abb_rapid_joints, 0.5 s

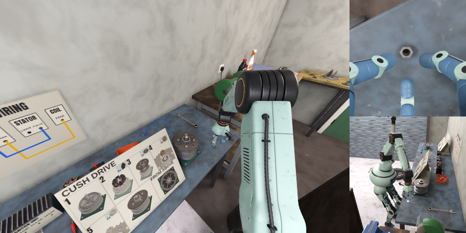R joints 36 32 98 7 43 -93, 403 -307 911, 0 0 -100, 62 79 0, 33, tips 0 -25 146, 21 12 147, -21 12 147. Torso joints 273. Base. Camera 49 170 1534, 69 -36 -63, -46 -89 0
MoveAbsJ [36.3,32.0,98.2,7.1,43.5,-93.1], vmax, fine, tool0;
g_MoveTo 32.9;
Set_thumb [0.0,-24.6,146.4];
Set_index [21.2,12.2,146.6];
Set_middle [-21.1,11.8,147.0];
Set_torso [272.7];
Set_base [0.0,0.0,0.0];

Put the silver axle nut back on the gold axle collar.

MoveAbsJ [36.3,34.1,98.4,7.6,41.0,-93.5], vmax, fine, tool0;
g_MoveTo 32.8;
Set_thumb [0.0,-24.7,146.4];
Set_index [21.2,12.0,146.6];
Set_middle [-21.1,11.7,147.0];
Set_base [-0.2,0.1,0.0];
